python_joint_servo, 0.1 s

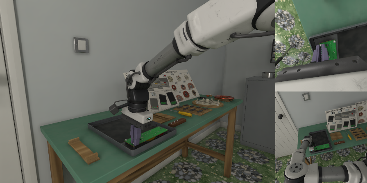R joints -64 105 112 106 82 58 -101, 730 121 37, 10 -6 -99, 89 -44 12, 5. Torso joints 606. Base. Camera 529 595 299, 36 -92 -16, -93 -37 -2
arm.servo_j([-1.119, 1.828, 1.959, 1.846, 1.428, 1.021, -1.763])
arm.gripper.move(0.005)
torso.move(0.606)
base.move(0.000, 0.000, 0.000)

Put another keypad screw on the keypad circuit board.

arm.servo_j([-1.119, 1.827, 1.961, 1.844, 1.430, 1.020, -1.762])
arm.gripper.move(0.020)
